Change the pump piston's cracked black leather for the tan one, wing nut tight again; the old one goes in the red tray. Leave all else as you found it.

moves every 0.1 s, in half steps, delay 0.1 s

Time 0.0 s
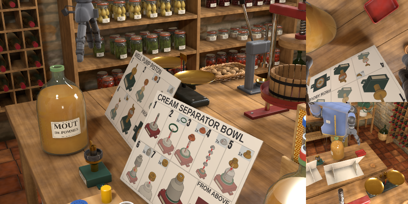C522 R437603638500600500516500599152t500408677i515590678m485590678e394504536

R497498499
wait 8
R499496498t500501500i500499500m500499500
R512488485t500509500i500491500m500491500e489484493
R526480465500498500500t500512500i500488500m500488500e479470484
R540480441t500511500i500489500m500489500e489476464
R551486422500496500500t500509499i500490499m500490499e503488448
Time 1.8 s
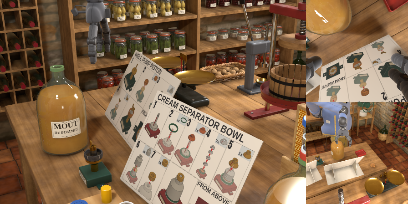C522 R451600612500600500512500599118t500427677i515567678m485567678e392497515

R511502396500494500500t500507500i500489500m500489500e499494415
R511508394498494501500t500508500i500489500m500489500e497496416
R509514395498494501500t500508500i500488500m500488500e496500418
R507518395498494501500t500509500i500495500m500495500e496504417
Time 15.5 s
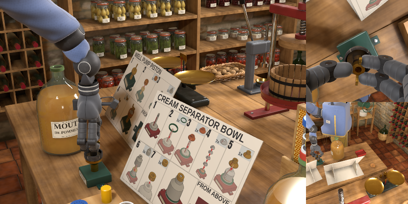C522 R452652539499600500491500400010t500482658i515514660m485513660e389498475

hold
hold
R497488503e500506489
R495478504e500508477
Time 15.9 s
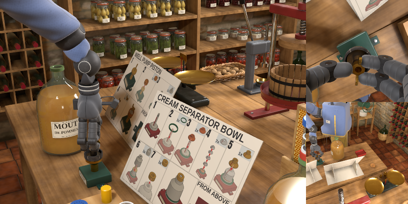C522 R452652539499600500491500400010t500482658i515514660m485513660e389498474

R475474513500508500500e503518461
R450476526500518500500e510530452
R427494539500532500500e513528466
R414516546500544500500
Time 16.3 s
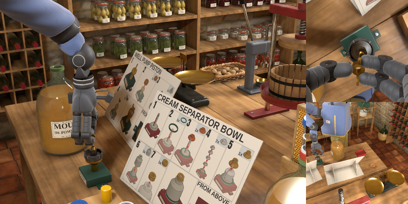C522 R447647542500600500484500401009t500482658i515514660m485513660e389501467

R418550544498552501500
R436578536498554501500
R458594524501550502500t500504498i500497499m500497499e553568513
R475596513501544502500
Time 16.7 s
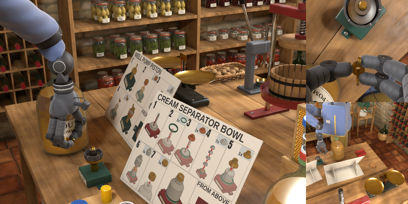C522 R429660551500600500446500416009t500482658i515513659m485513660e398513468

R488580507500530500500
R493558505500518500500
R494538502
R498526501501502497500
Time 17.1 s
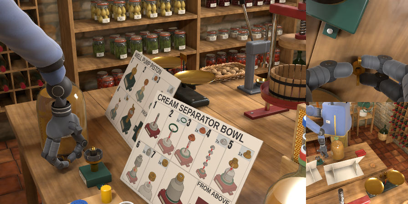C522 R427677552499600500429499429009t500482658i515513660m485513660e406524469

R499514503
R498502501500500500500
hold
hold
